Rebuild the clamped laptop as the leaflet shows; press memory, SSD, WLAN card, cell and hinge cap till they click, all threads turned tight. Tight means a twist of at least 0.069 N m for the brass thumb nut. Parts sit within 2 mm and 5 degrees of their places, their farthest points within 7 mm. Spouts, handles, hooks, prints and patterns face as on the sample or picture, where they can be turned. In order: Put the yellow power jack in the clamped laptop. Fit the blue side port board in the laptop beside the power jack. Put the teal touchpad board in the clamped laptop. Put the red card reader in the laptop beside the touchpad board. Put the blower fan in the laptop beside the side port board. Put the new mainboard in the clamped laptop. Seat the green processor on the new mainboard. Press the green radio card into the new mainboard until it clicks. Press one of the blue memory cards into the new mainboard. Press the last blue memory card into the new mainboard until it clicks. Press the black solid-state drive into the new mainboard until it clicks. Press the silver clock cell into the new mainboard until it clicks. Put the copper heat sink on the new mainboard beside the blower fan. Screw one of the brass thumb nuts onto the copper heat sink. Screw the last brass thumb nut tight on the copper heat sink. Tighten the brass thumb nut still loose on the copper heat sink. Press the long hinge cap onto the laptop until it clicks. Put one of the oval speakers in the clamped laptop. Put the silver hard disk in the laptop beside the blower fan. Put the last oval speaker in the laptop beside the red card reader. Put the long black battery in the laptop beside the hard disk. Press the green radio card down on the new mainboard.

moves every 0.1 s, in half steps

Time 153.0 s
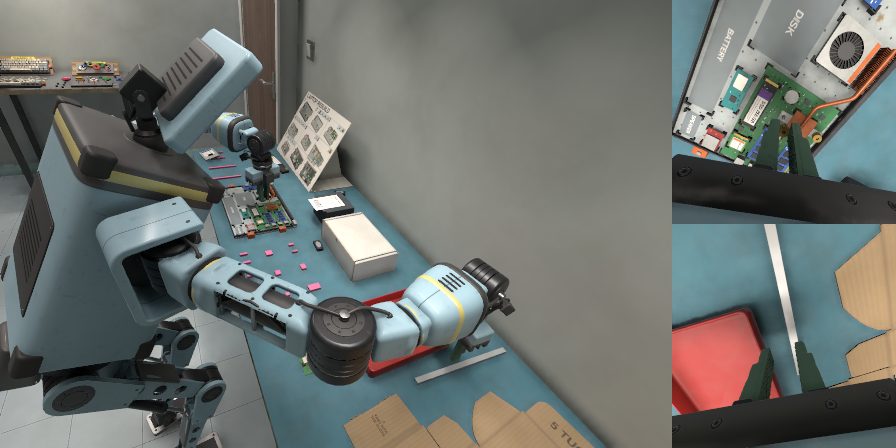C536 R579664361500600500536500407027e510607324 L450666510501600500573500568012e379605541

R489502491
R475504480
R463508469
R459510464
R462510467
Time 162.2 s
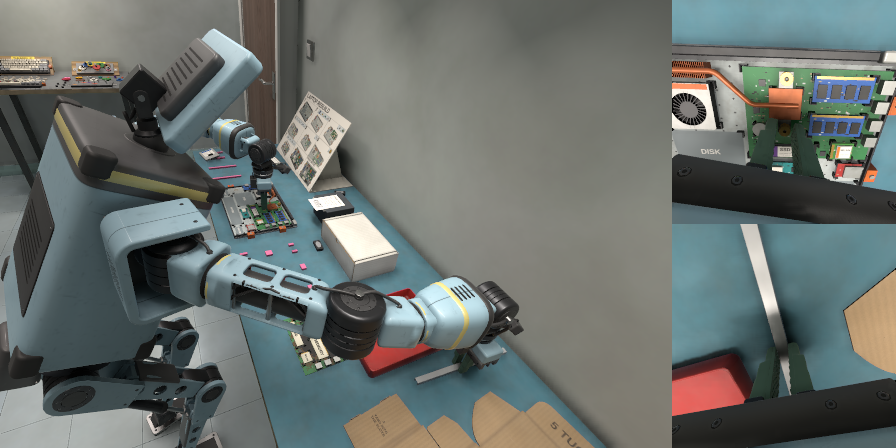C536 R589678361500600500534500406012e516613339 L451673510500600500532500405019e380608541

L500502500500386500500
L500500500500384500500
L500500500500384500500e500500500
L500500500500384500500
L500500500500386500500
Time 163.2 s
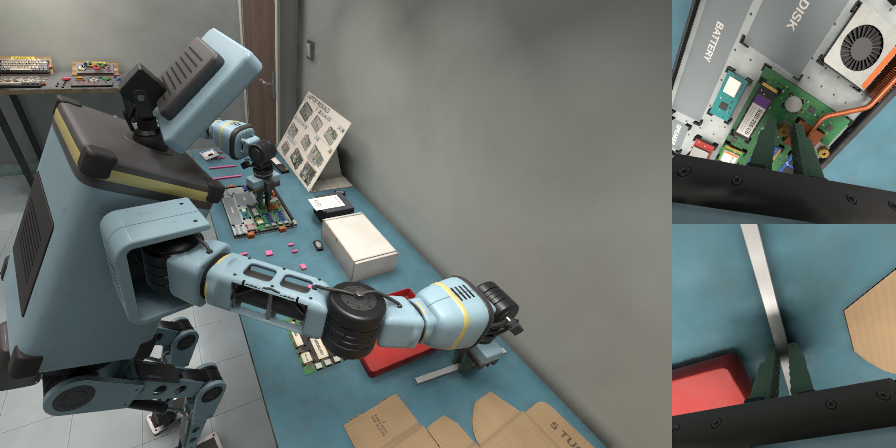C536 R589679361500600500534500406012e516613339 L451673510500600500570501572019e380610541

hold
L500500500
Le499492501
hold
L500498500500514500489
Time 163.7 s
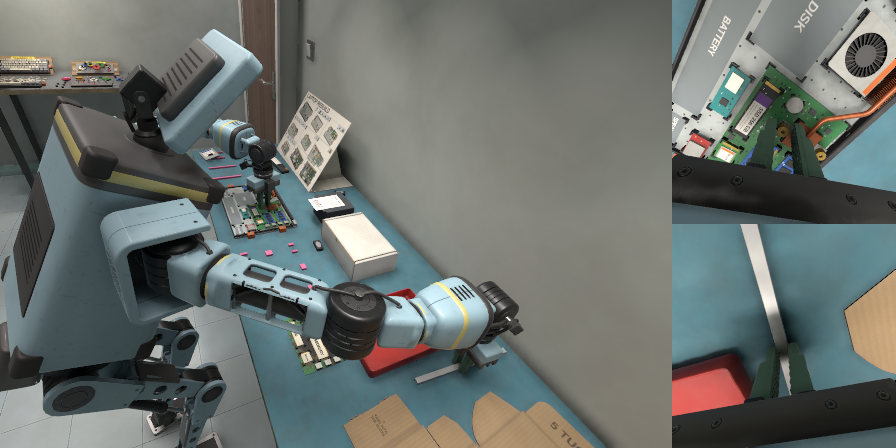C536 R589679361500600500534500406012e516613338 L450673510500600500567501574019e380609541

L500500500500556500500
L500500500500596500500
L500500500499614499500e501496499
L500500500499616499500
L500500500500614500500
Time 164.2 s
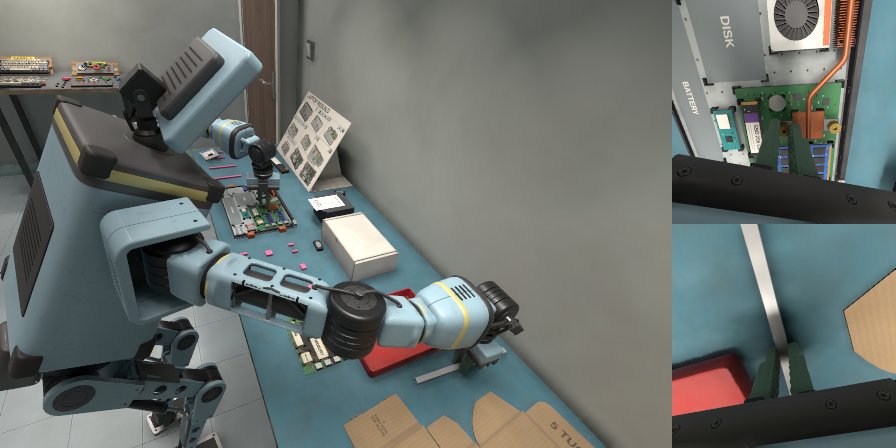C536 R589678361500600500534500406012e516613339 L450673510500600500600500502011e380609541

L500500500500614500500e499498501
L500500500499616499500
L500500500499616499500e500496500
L500500500500616500500
L500500500500616500500
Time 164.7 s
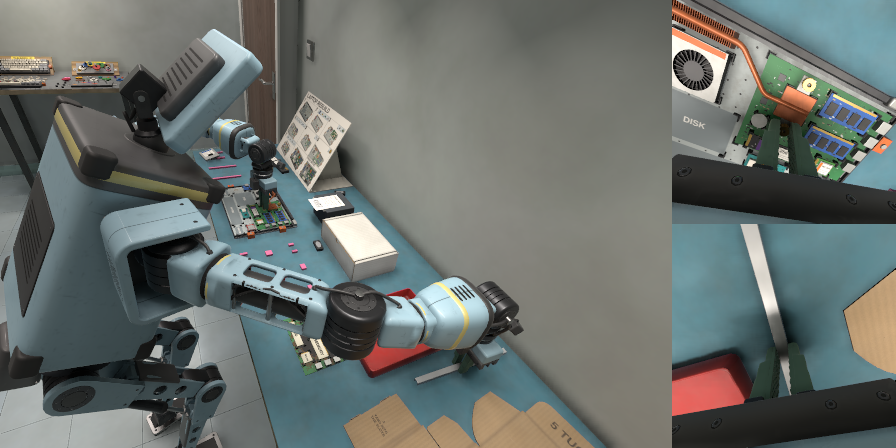C536 R589679361500600500534500406012e516613339 L451673510500600500551500414011e380608541

L499500501500616500500e500496500
L499500501500614500500
L499500501500616500500
L499500501500616500500e500498500
L499500501499616501500
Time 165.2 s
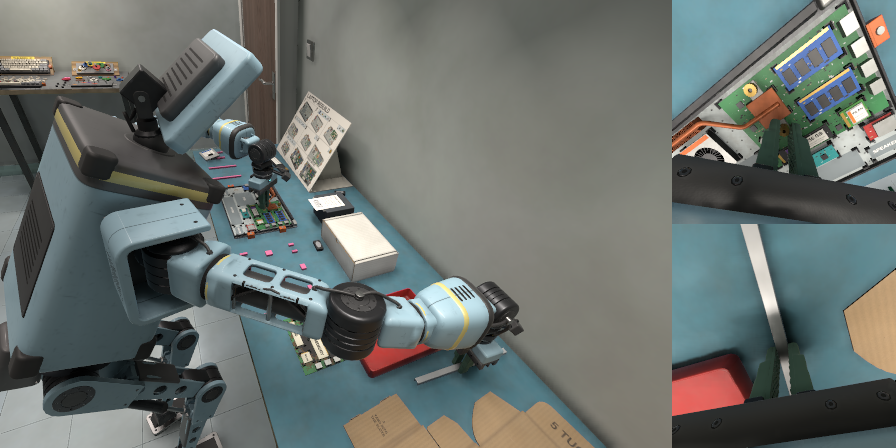C536 R589679361500600500534500406012e516613338 L451673510500600500449500414011e381608541

L499500501499616501500e500496500
L500500503500614500500
L500500503500614500500
L500500503500616500500e500496500
L500500503500616500500
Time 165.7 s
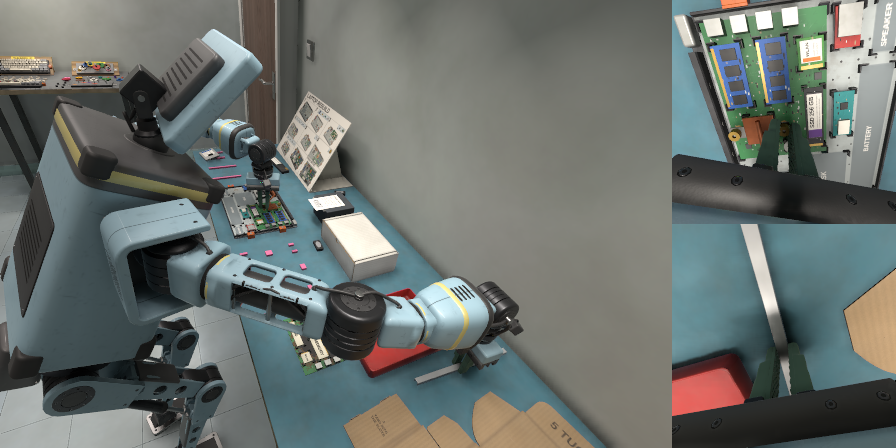C536 R589679361500600500534500406012e516613339 L450673509500600500400500504011e381608541

L500500503500616500500
L500500503499616499500e501498499
L500500503497616500500
L500500503500614500500
L501500501500616500500e499496501
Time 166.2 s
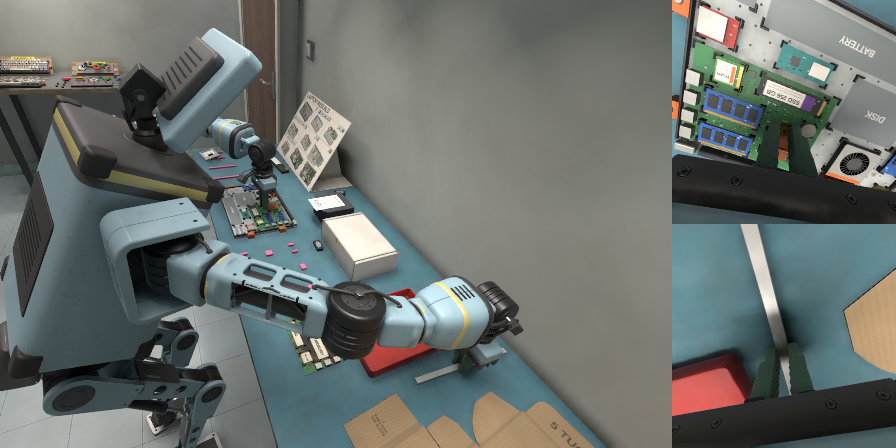C536 R589679361500600500534500406012e516613339 L450673510500600500455500589011e380608541

L501500501500616500500
L501500501500610500500
L501500501499572499500
L501500501499530499500
hold
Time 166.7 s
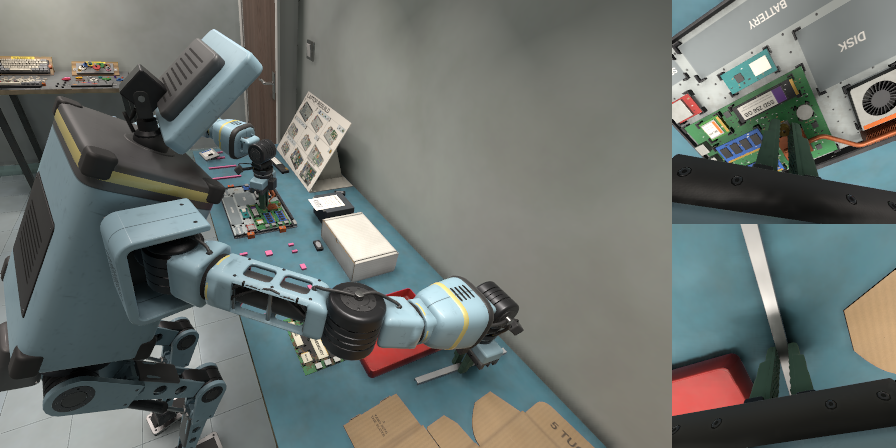C536 R589679361500600500534500406012e516613339 L450673510500600500529500596011e380608541

hold
L501500501500452500510e500492500
L501500501500404500508
L501500501500382500500
L500500500501382501500e500500500
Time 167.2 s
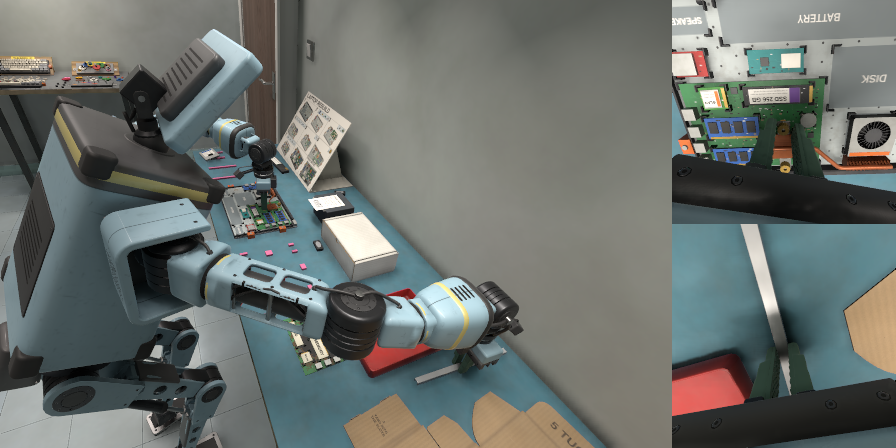C536 R589679361500600500534500406012e516613339 L451673510500600499474501597019e380608541

L500500500501386501500
L500500500500386500500
L499502499500384500500e500498500
L500500500501382501500
L500498500501384501500
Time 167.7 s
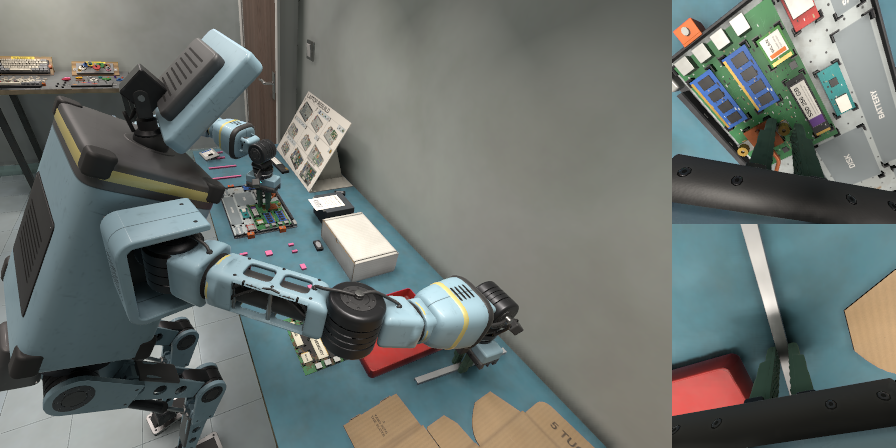C536 R589679361500600500534500406012e516613339 L451673510500600500403500524019e381608541

L500500500500386500500e500500500
L500500500500384500500
L500500500501384501500
L500500500501384501500e500500500
L500500500500384500500
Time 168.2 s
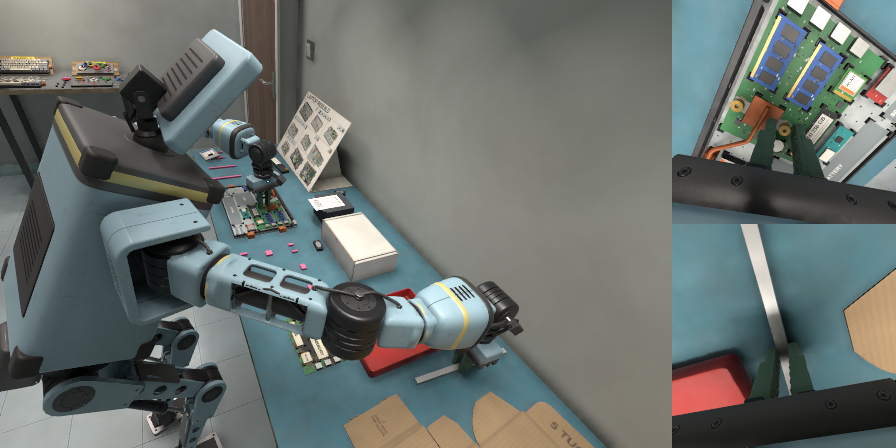C536 R589679361500600500534500406012e516613338 L451673510499600500432499426019e381608541

L500500500500384500500
L500502500500384500500e500500500
L501500499501386501500
L499498499501386501500
L500500500500384500500e496500501
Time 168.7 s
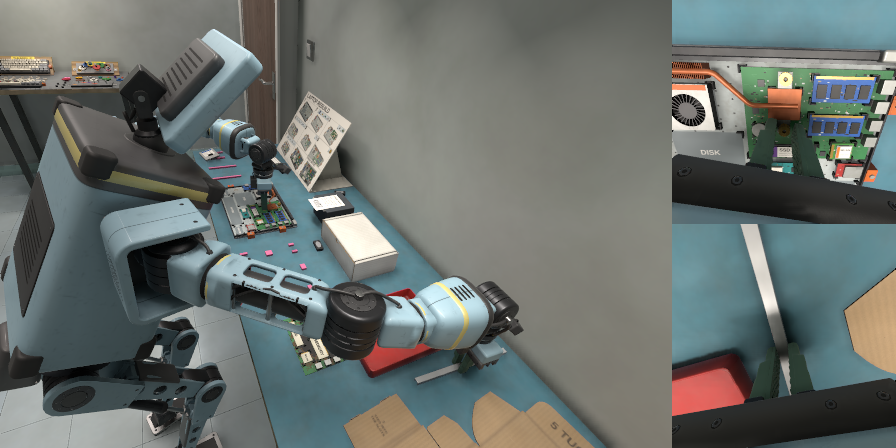C536 R589679361500600500534500406012e516613339 L451673510499600500531500405019e381609541

L500500500500382500500
L500500500500384500500
L500500500500384500500e500500500
L500500500501386501500
L500500500501384501500
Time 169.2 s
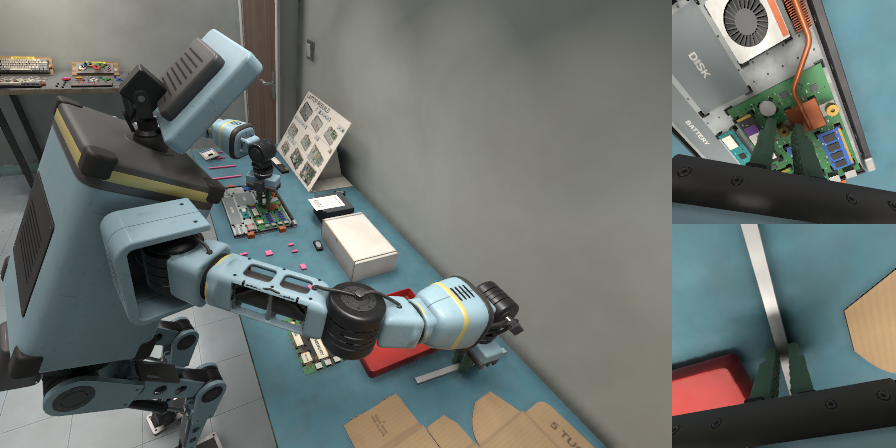C536 R589679361500600500534500406012e516613339 L450673510499600500598500483019e380609541

L500500500500384500500e500500500
L499502501500384500500
L500500500501386499500
L500500500501420499500
L500500500500464500500
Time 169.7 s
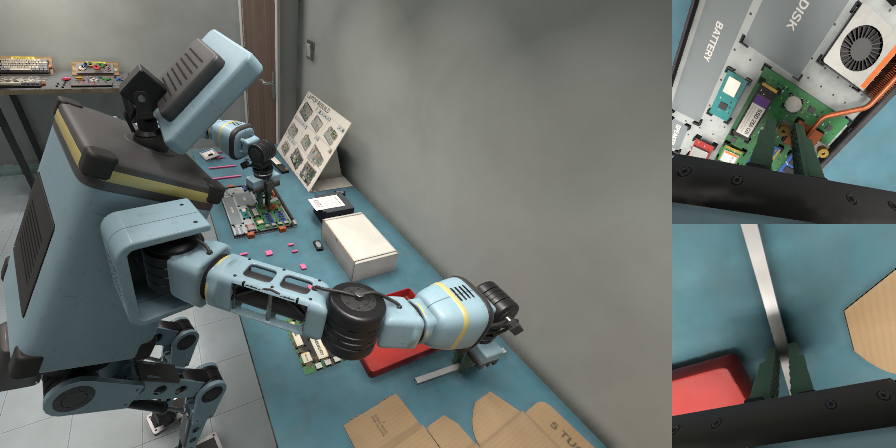C536 R589679361500600500534500406012e516613338 L450673510500600500570500572019e380610541

hold
hold
hold
L500500500500500500500
L500500500500514500489e500492500
L500500500500556500500
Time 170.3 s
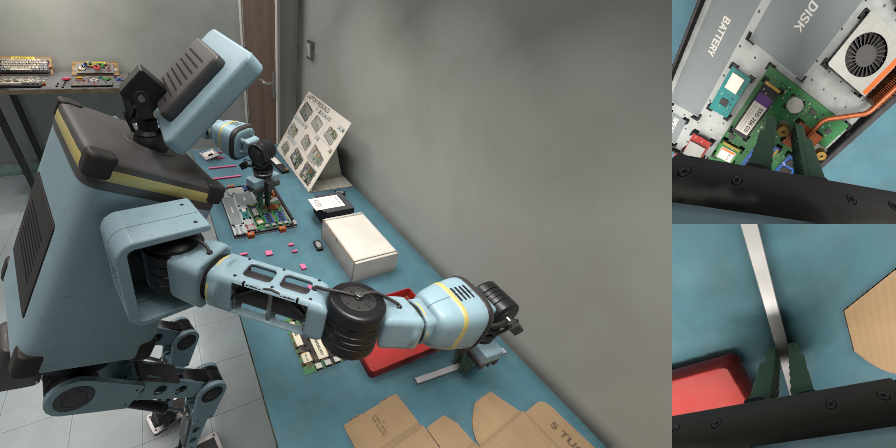C536 R589679361500600500534500406012e516613338 L450673510500600500570500572018e380609541

L500500500500596500500
L500500500500614500500e500496500
L500500500500616500500
L500500500500614500497
L500500500500616500497e500498500
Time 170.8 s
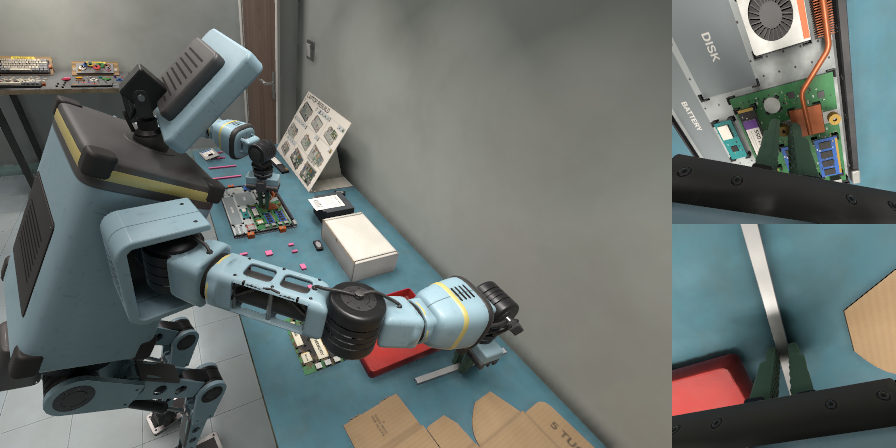C536 R589679361500600500534500406012e516613339 L451673510500600500598500482012e380609541

L500500500500616500497
L500500500499616501504
L500500500499616501500e500496500
L500500500500616500500
L499500501500616500500
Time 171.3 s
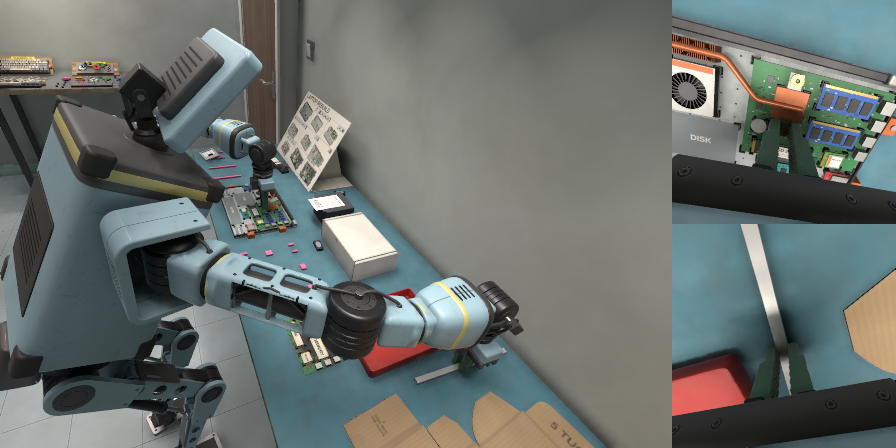C536 R589679361500600500534500406012e516613339 L451673510500600500531500405012e381608541

L499500501499616499500e500496500
L499500501499616499500
L499500501500616500500
L499500501500616500500e500498500
L499500501500614500500
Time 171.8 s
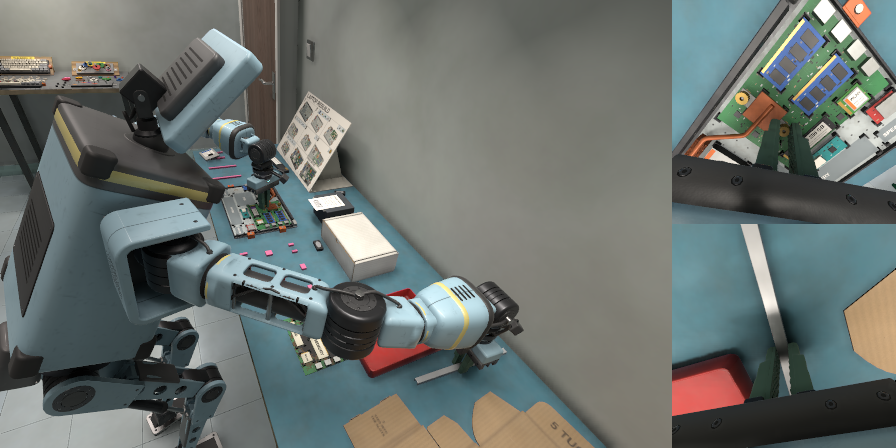C536 R589679361500600500534500406012e516613339 L451673509500600500431500427012e380608541

L500500503500616500500
L500500503500616500500e500496500
L500500503500616500500
L500500503500614500500
L500500503500616500500e500496500
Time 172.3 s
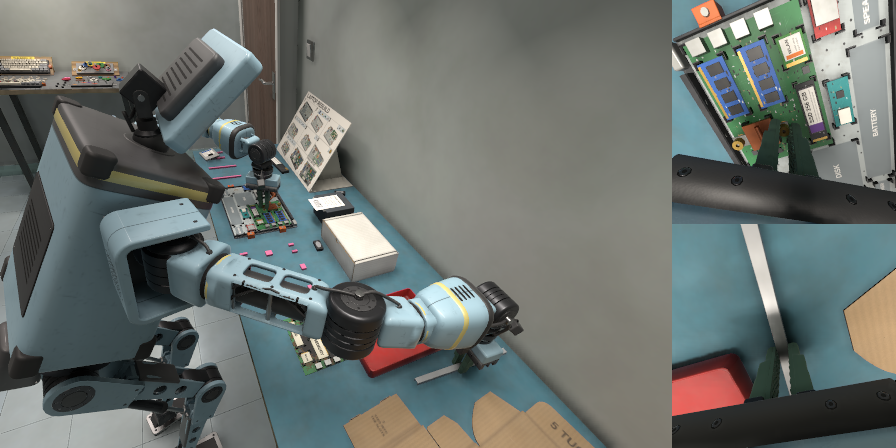C536 R589679361500600500534500406012e516613339 L450673509500600500403500525012e380608541

L500500503500616500500
L500500503500616500500
L500498503500616500500e500496500
L501498501500616500500
L501498501499616499500
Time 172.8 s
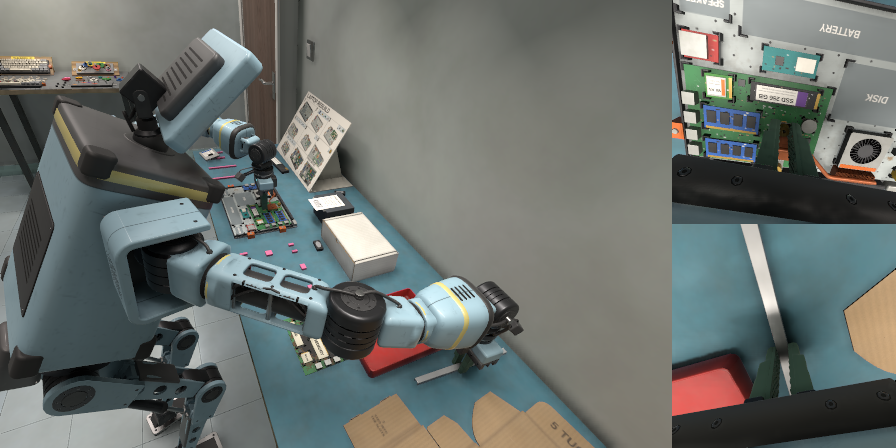C536 R589679361500600500534500406012e516613339 L450673510499600500475500597012e381608541

L501498501499610499500e500496500
L501498501499574499500
hold
hold
hold
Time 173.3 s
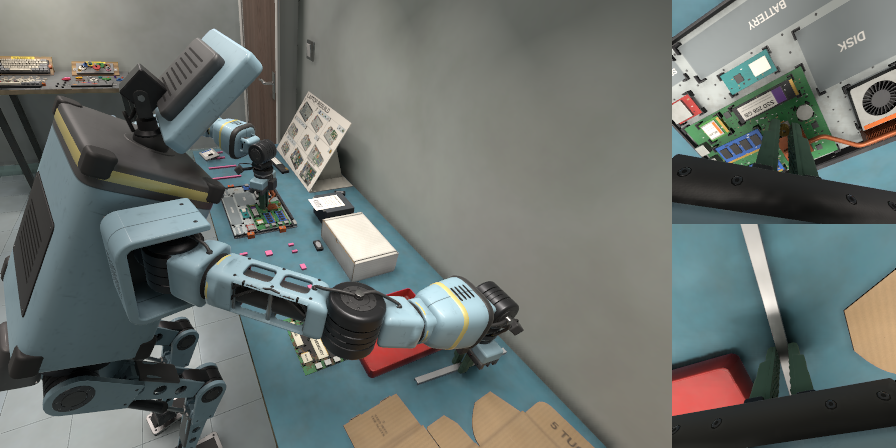C536 R589679361500600500534500406012e516613339 L450674510499600500529500596012e381607541

L501498501501452499510
L501498501501404499508
L500500500500386500500e500498500
L499502499500384500500
L500500500500384500500
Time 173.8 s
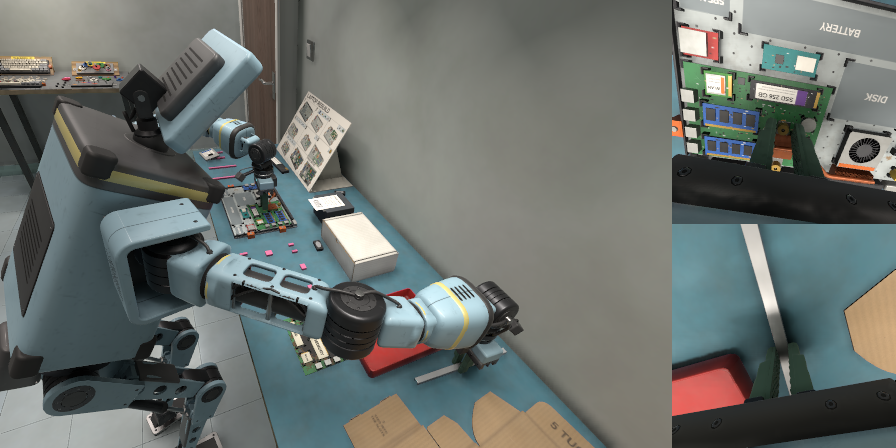C536 R589679361500600500534500406012e516613339 L451673510500600500454500589020e381607541

L500500500500384500500e500500500
L500500500500384500500
L501500499500384500500
L500502500501384501500e504500499
L500500500501384501500
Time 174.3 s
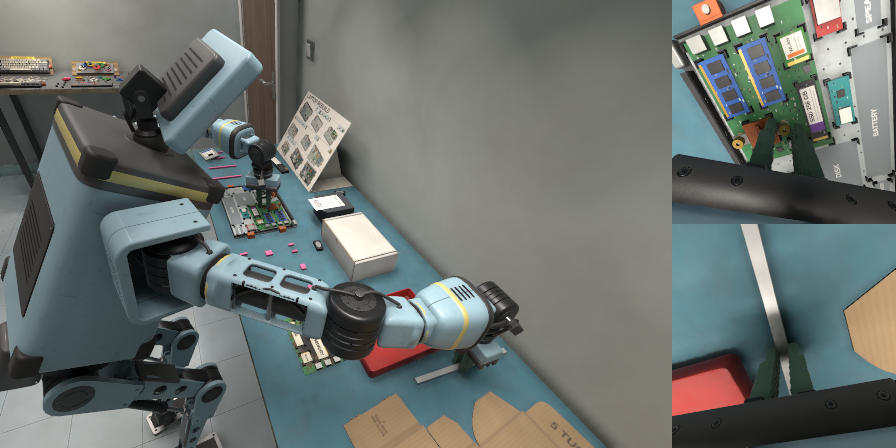C536 R589679361500600500534500406012e516613339 L451674510500600500400500503020e381608541

L500498500500384500500
L500500500500384500500e500498500
L500500500500384500500
L500500500500384500500
L499500501500384500500e500500500
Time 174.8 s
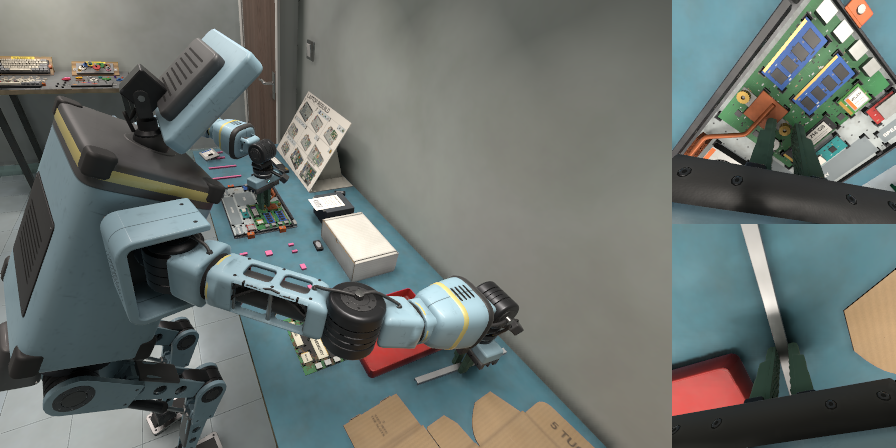C536 R589679361500600500534500406012e516613339 L451673510500600500449500414020e380608541

L500500500500384500500
L501500499500386500500
L500500500501384501500e500500500
L500500500501384501500
L500500500500384500500e500496500
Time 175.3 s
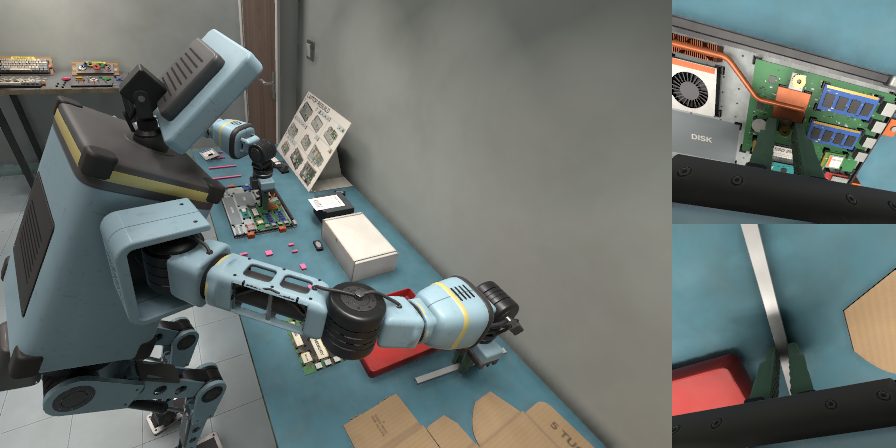C536 R589678361500600500534500406012e516613339 L451673510500600500551501414020e381608541

L500500500500384500500
L500500500500384500500
L500500500500386500500e500502500
L500500500500384500500
L500500500500384500500
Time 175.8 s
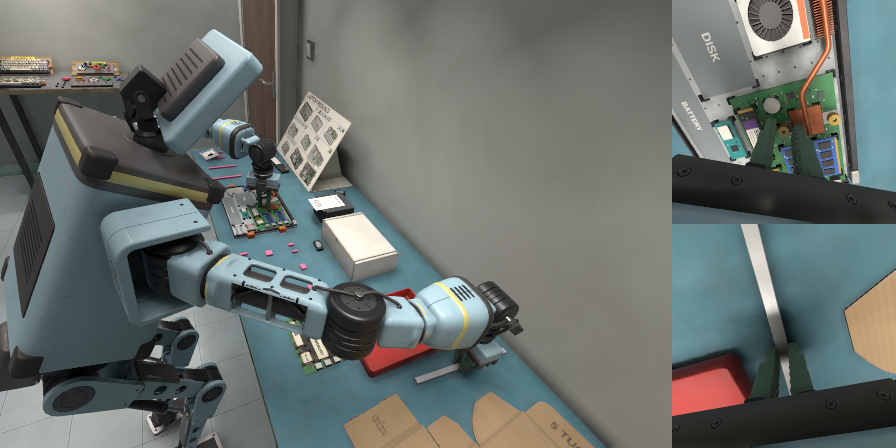C536 R589679361500600500534500406012e516613338 L451673510500600500600500503020e380609541

L500500500500384500500e501500499
L500500500501386501500
L500500500501418501500
L499502499500464500500
hold
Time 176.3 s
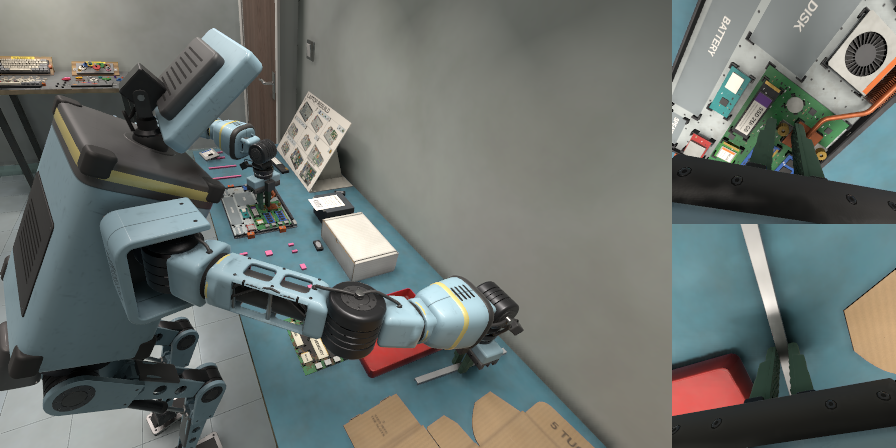C536 R589679361500600500534500406012e516613339 L451673510499600500568501574020e380609541

hold
L500500500500500500500
hold
L500500500500500500496
hold
L500500500500500500496
L500500500500500500496
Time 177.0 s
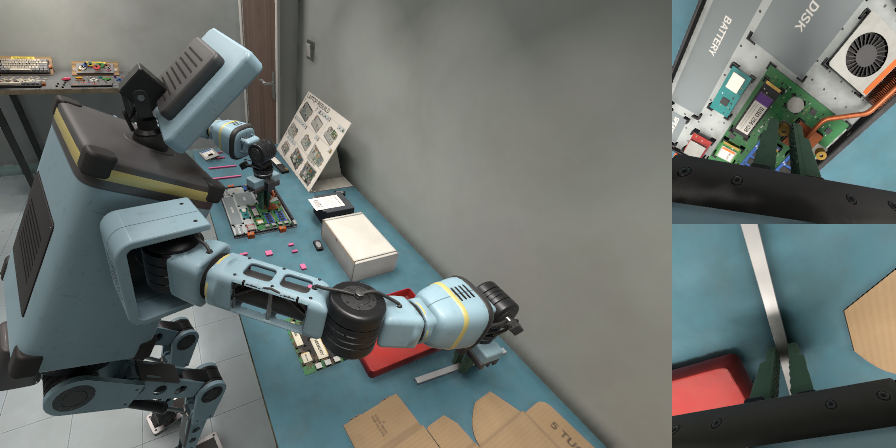C536 R589679361500600500534500406012e516613339 L450673510500600500567501574015e380609541

hold
L501500501500500500497
hold
L501500501500500500497
L500500500500514500500
L500500500500556500500e499494501
L500500500500596500500
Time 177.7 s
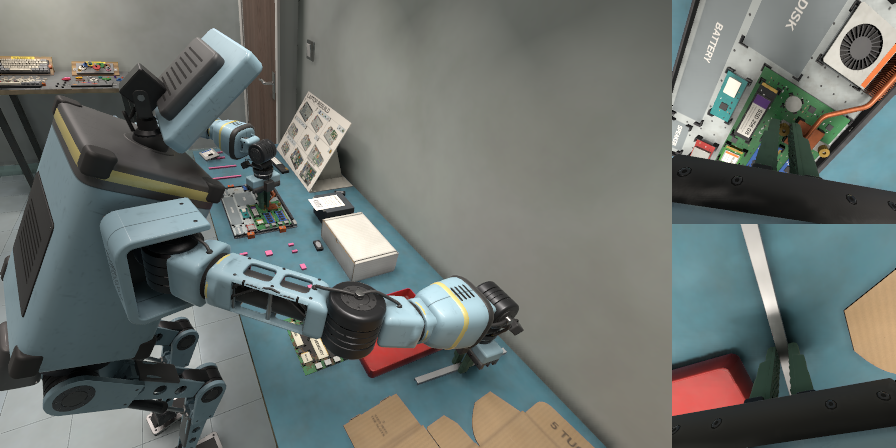C536 R589679361500600500534500406012e516613339 L450673510500600500579501561012e380609541

L501500501500614500500
L501500501499616499500e501496499
L500500500499616499500
L500500500500616500500
L500500500500616500500e499498501
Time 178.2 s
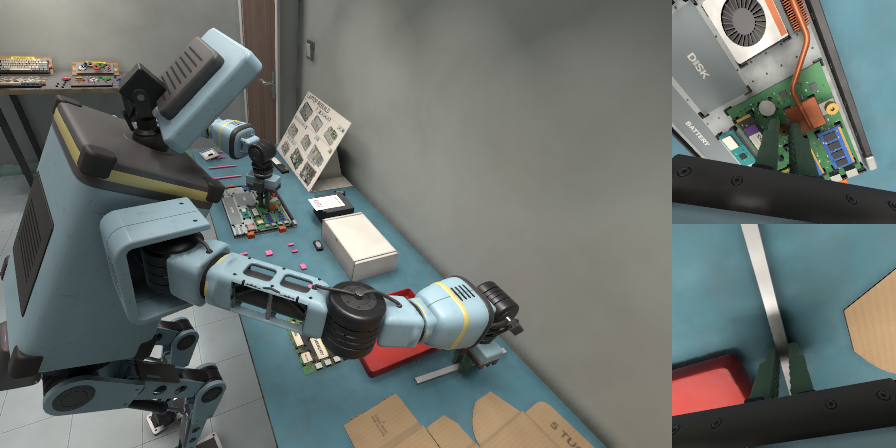C536 R589679361500600500534500406012e516613339 L451673510500600500592500461012e380609541

L500500500499616499500
L500500500500614500500
L500500500500616500500e500496500
L500500500500616500500
L499500501500616500500
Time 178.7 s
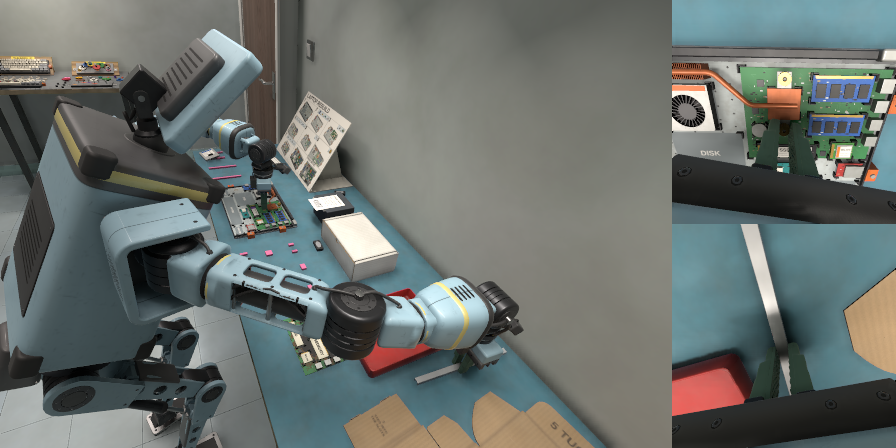C536 R589679361500600500534500406012e516613339 L451673510500600500510500400012e381608541

L499500501500616500500e500496500
L499500501500614500500
L499500501500614500500
L499500501500616500500e500496500
L500500503500616500500
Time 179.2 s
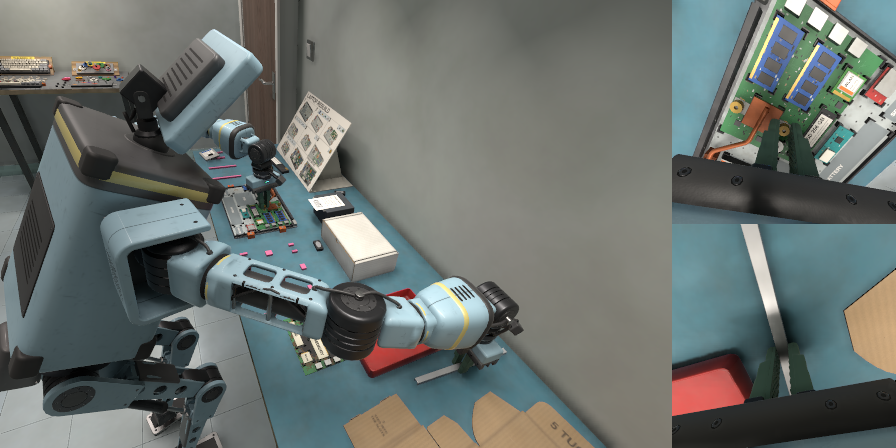C536 R589679361500600500534500406012e516613338 L451673510500600500417500444012e380608541

L500500503500614500500
L500500503500614500500e500496500
L500500503500616500500
L500500503500616500500
L500500503500616500500e500496500
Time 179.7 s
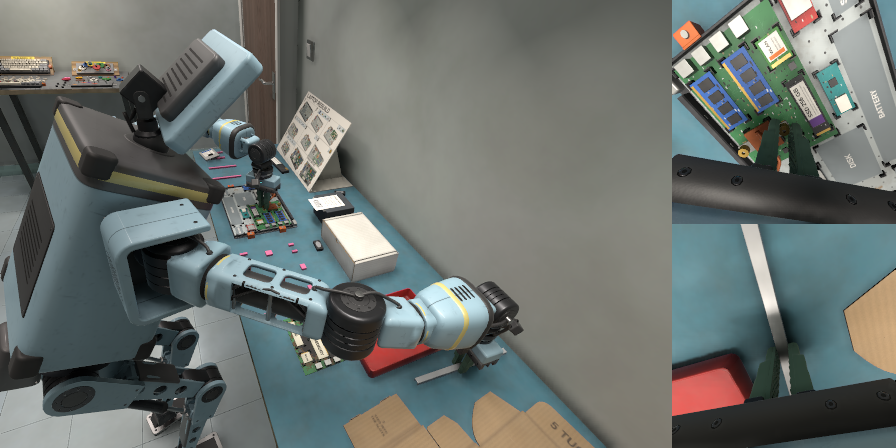C536 R589679361500600500534500406012e516613338 L450673510500600500411500545012e380608541

L500500503500616500500
L501500501500616500500
L501498501500614500500e500498500
L501498501499616499500
L501498501499610499500e496496501
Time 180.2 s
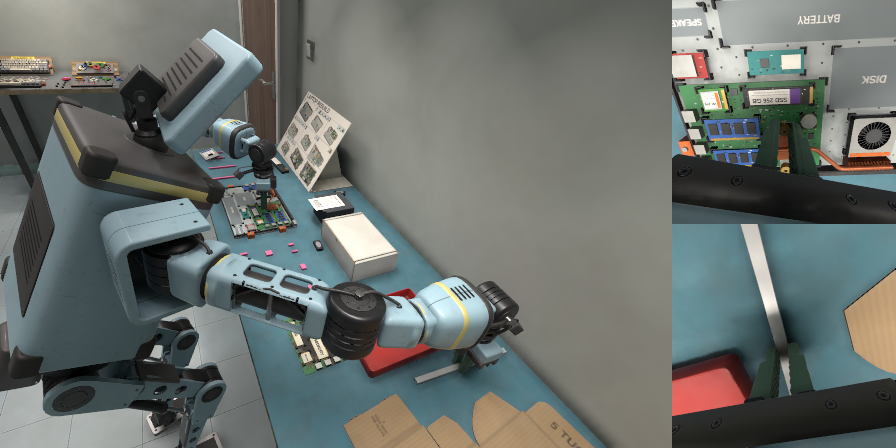C536 R589679361500600500534500406012e516613339 L450673510499600500496500600012e381608541

L501498501500574500500
hold
hold
hold
L501498501501454499507
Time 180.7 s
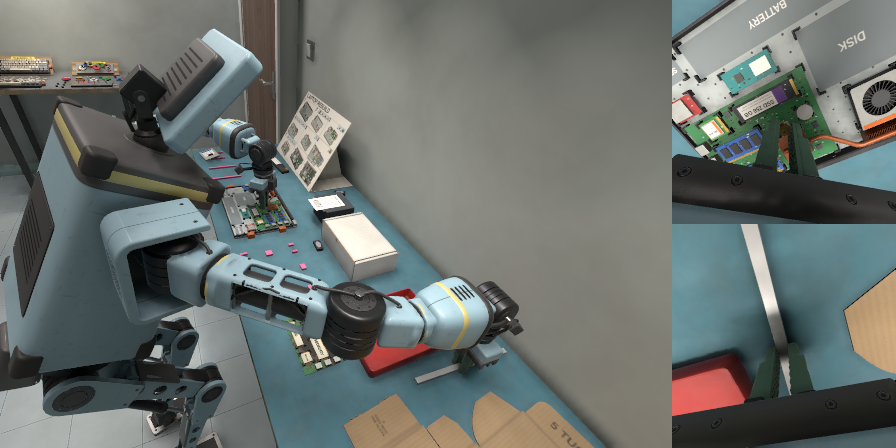C536 R589679361500600500534500406012e516613339 L450673510499600500529500596012e381607541

L501498501501406499500e496498501
L500500500500384500500
L499502499500384500500
L499502499500386500500e500500500
L500500500500386500500
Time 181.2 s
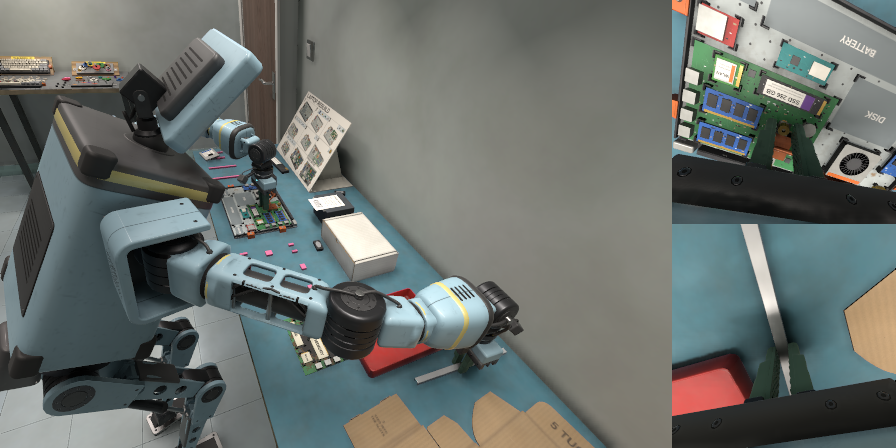C536 R589679361500600500534500406012e516613339 L450673510500600500437500578019e380608541

L500498500500386500500
L500500500501386501500e500498500
L500500500501386501500
L500500500500384500500
L500502500500386500500e500500500
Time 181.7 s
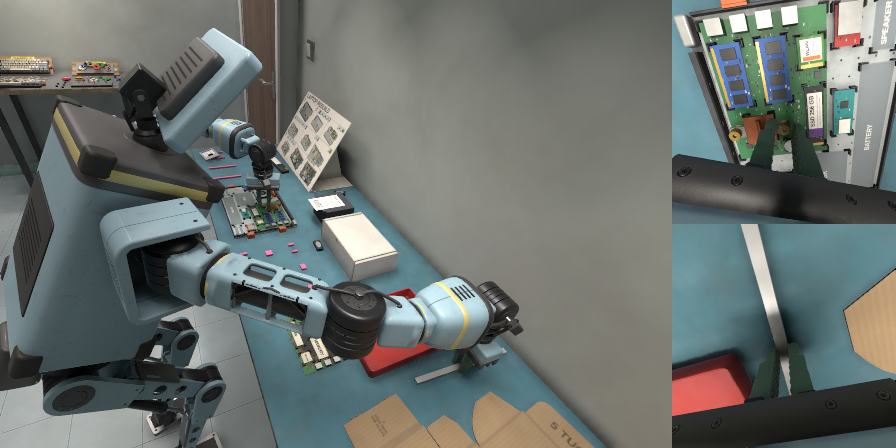C536 R589679361500600500534500406012e516613339 L451673510500600500401500483019e380608541

L500500500500386500500
L500498500500386500500
L500500500500386500500e500498500
L500500500501386501500
L500500500501386501500
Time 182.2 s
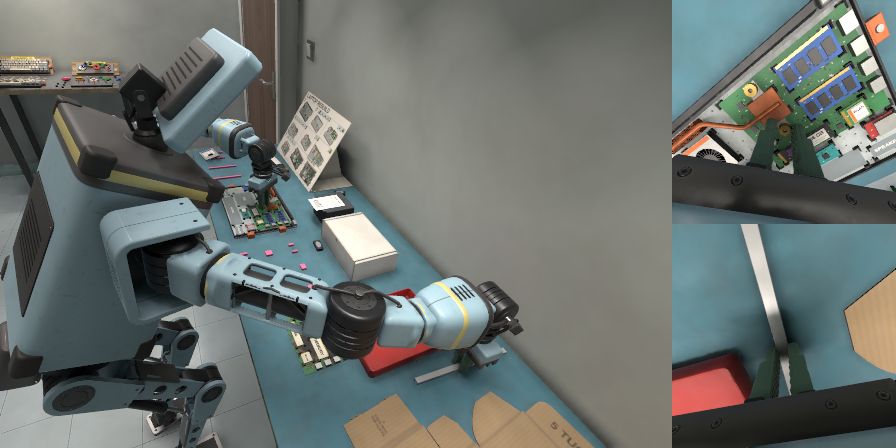C536 R589679361500600500534500406012e516613339 L451673510500600500466500406019e380608541

L500500500500386500500e500500500
L500500500500386500500
L500500500500386500500
L500500500500384500500e500500500
L500500500500384500500
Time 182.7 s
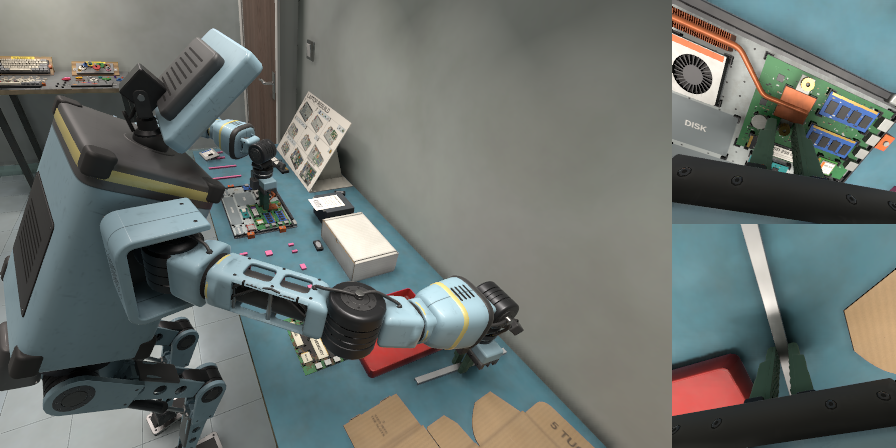C536 R589679361500600500534500406012e516613339 L450673510500600500565500424019e380609541

L500500500500394500500
L500500500500434500500
L500500500500476500500
L500500500500496500500
hold
